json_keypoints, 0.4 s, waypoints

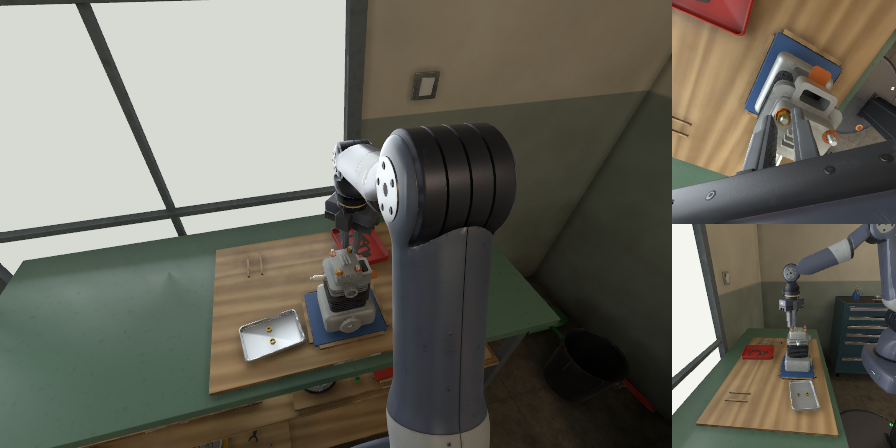R 528 -27 236, -1 0 -100, -71 -70 1, 18. Base. Camera 23 133 757, 73 -18 -65, -24 -97 0
{"arm": {"points": [528.7, -26.6, 355.8, 541.3, -13.3, 235.7, 514.2, -40.0, 235.9]}, "base": [0.0, 0.0, 0.000]}

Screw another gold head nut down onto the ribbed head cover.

{"arm": {"points": [529.0, -27.4, 355.2, 533.3, -19.2, 235.2, 522.6, -36.1, 235.3]}}
